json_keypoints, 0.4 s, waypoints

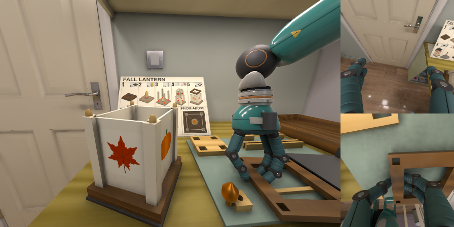R 408 -180 30, -23 0 -97, -2 -100 0, 20, tips 0 -18 145, 12 19 146, -12 19 146. L 318 472 316, 75 15 -64, 21 -98 1, 126, tips 0 75 145, 12 -74 147, -12 -74 147. Base. Head 0 14. Camera 201 0 215, 97 0 -24, 0 -100 0
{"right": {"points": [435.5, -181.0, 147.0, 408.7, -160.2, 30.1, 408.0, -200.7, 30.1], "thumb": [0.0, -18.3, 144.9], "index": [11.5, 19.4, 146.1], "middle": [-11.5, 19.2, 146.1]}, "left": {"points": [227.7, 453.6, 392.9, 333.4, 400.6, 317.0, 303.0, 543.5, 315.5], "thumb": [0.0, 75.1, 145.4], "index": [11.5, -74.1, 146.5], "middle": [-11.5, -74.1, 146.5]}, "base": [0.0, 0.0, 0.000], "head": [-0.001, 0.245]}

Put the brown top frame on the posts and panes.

{"right": {"points": [435.5, -181.2, 161.0, 408.7, -167.7, 44.1, 408.0, -193.2, 44.1], "thumb": [0.0, 7.2, 132.3], "index": [11.5, 0.8, 138.4], "middle": [-11.5, -1.4, 138.3]}, "left": {"points": [226.8, 454.0, 392.4, 332.5, 401.0, 316.5, 302.0, 543.9, 315.0]}, "base": [-0.1, -0.1, -0.001]}
